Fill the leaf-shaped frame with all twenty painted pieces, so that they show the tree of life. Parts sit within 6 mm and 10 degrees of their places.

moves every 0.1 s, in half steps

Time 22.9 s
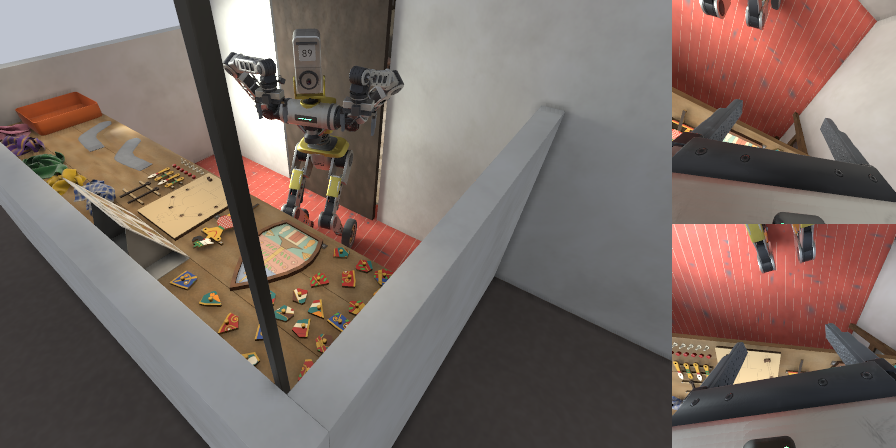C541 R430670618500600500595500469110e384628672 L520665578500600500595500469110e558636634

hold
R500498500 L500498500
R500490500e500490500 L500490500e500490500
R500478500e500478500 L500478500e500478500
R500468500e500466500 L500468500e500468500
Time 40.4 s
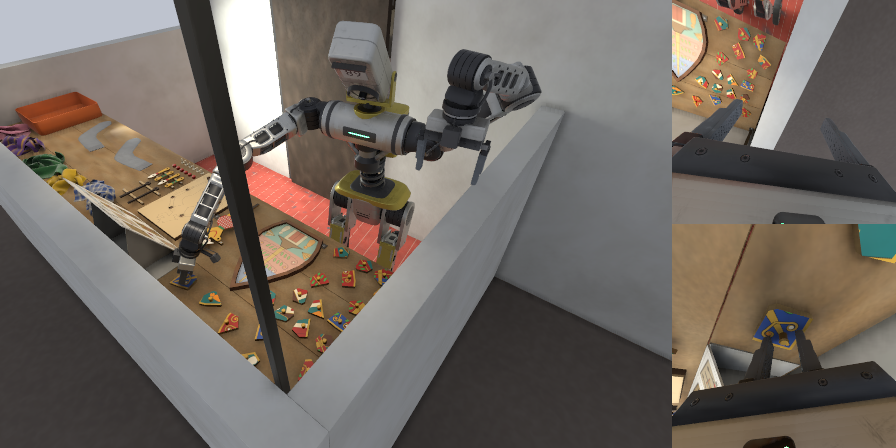C541 R367735449458591492518500402032e419651510 L559608414500600500587500452110e607579462

hold
R499500503500500500468
hold
R500500500
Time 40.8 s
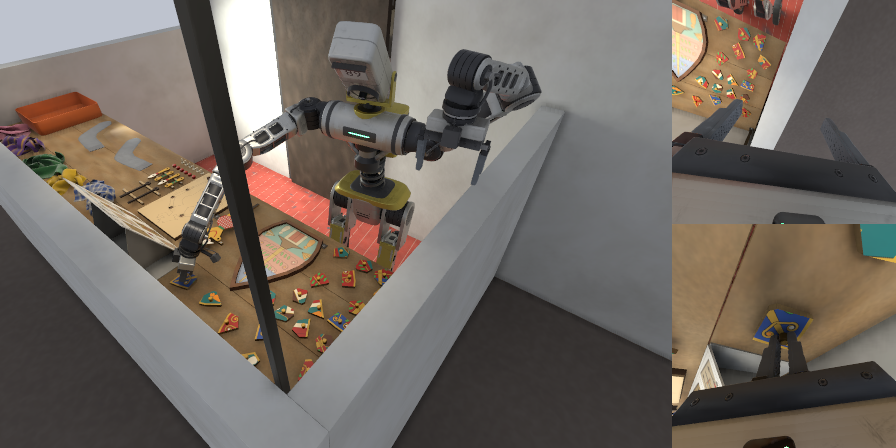C541 R366735449458591492518500402011e418651510 L559608414500600500587500452110e607579462

hold
R502498499
R500486500
R503470501500498500500
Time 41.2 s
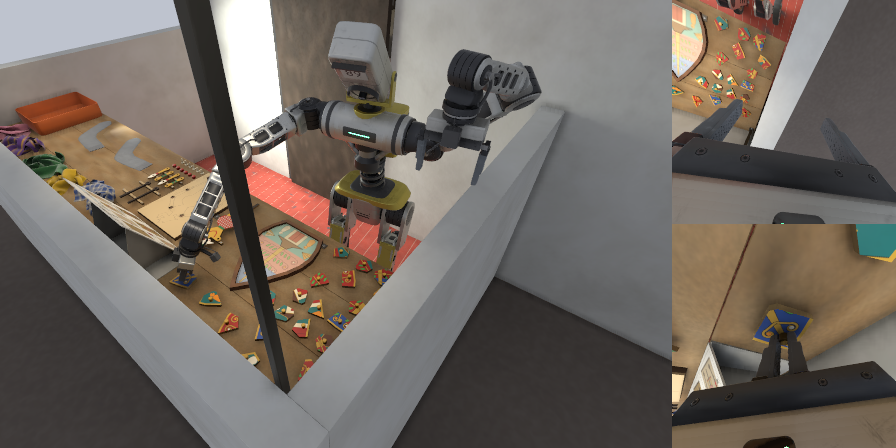C541 R367733449458591492518500402011e418650511 L559608414500600500587500452110e607579462

R524452501500492500500
R550442505500484500500
R581450507500474500500e462444553
R603468509500466500500e470458547
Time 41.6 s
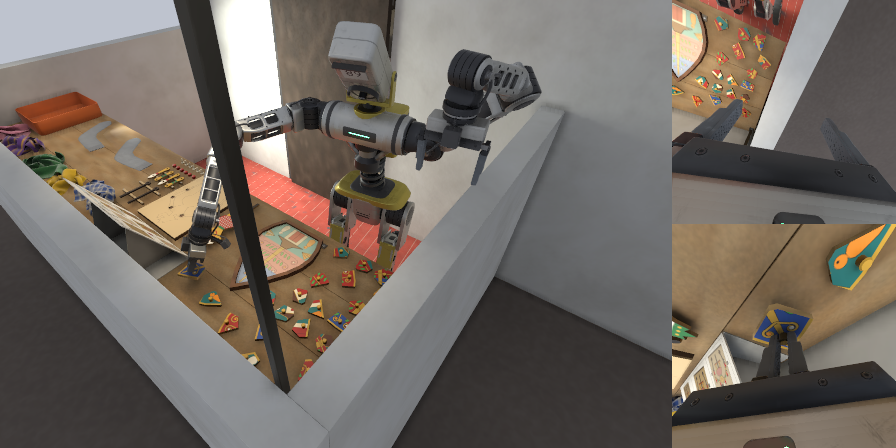C541 R379723450460590486532500405011e411639519 L559608414500600500588500452110e607579462

R618486507500462500500
R620496508502460499500
R621502510501460497500
R619502511501462497500e493504514
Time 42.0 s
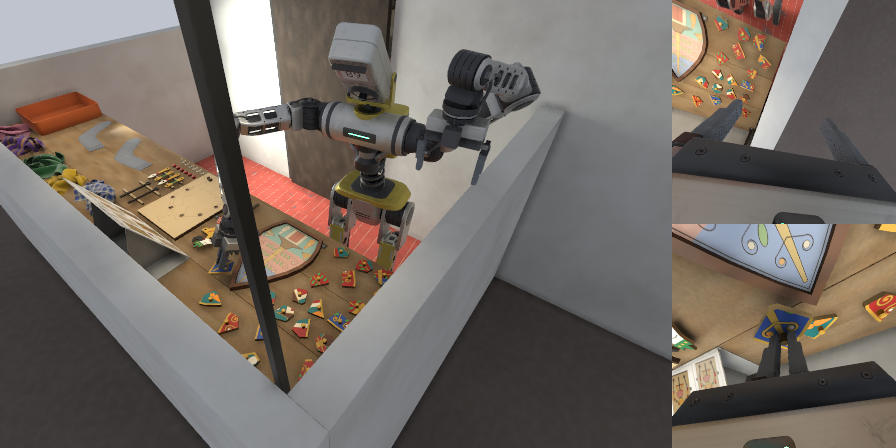C541 R405722452465591475558500419011e408633524 L559608414500600500587500452110e606580462

R606504510500466500500e496512506
R587508507500472500500e501508497
R555514503500482500500e503508492
R527520502501492497500
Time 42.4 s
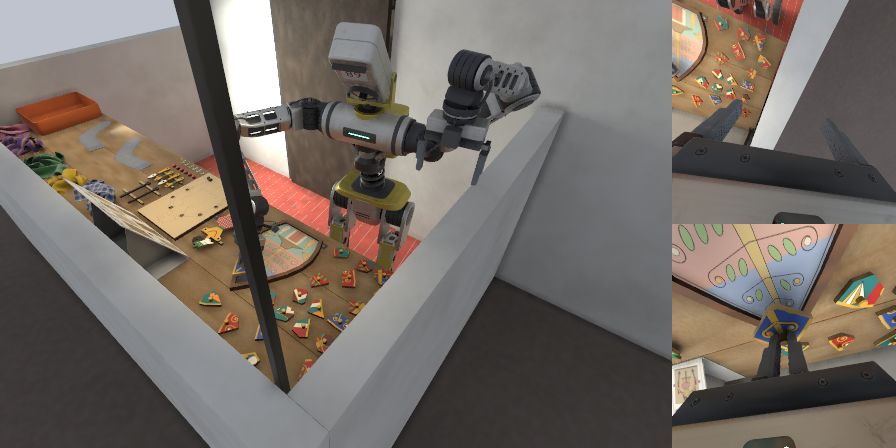C541 R420724453470590470571500430011e408635524 L559608414500600500588500452110e606580462

R509520501
R503516501500498500500
hold
R500504500
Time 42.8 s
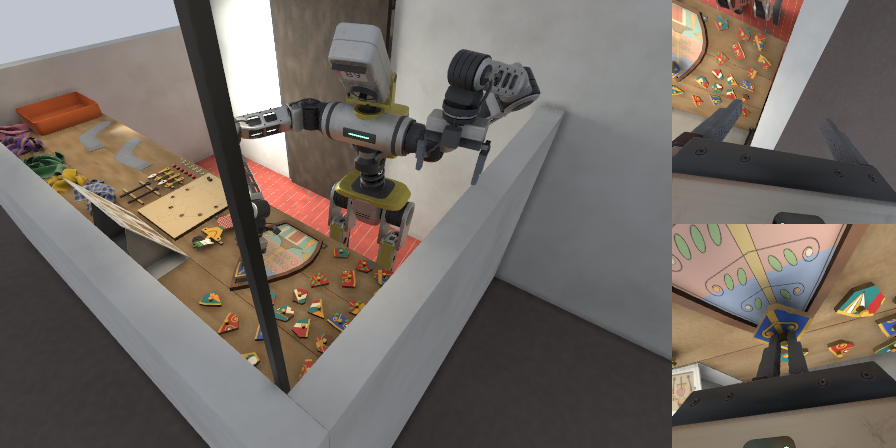C541 R421726454471591470572500431011e408637524 L559608414500600500587500452110e606580462

hold
hold
R497506499500502500500
R497514499
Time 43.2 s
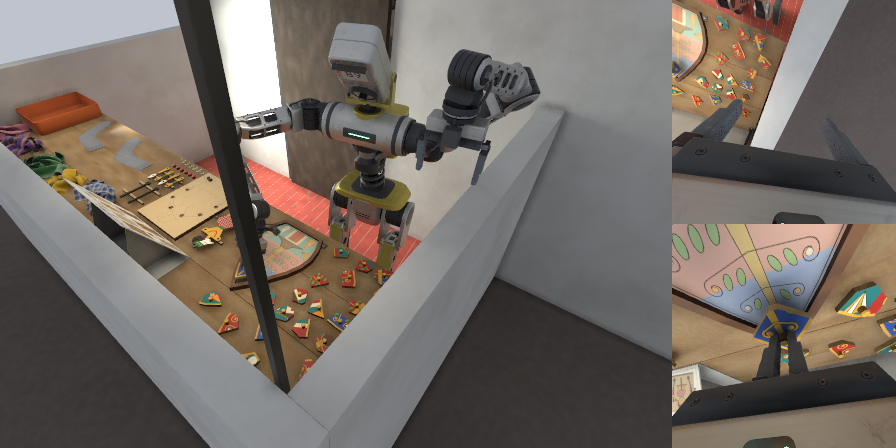C541 R421728453470591470571500430011e408638523 L559608414500600500587500452110e606580462

R499522498
R499526498
R498520496
R496514495
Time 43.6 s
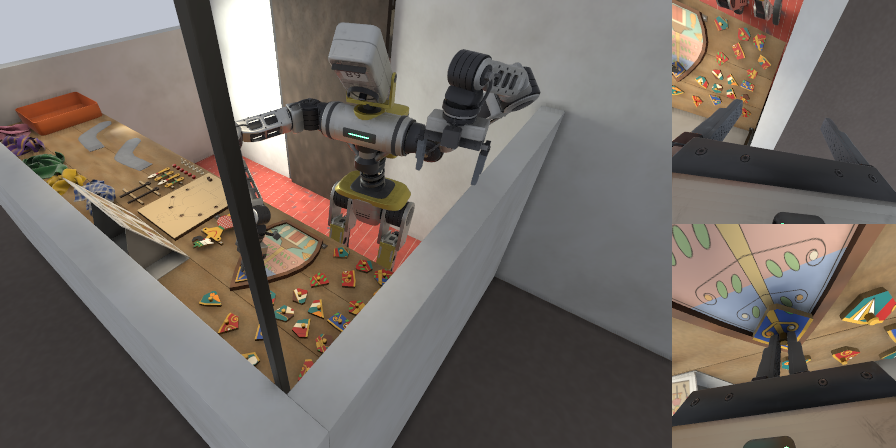C541 R420732453470591470571500430011e409640522 L559608414500600500587500452110e606580462

R496506495
hold
hold
R500500500500500500517
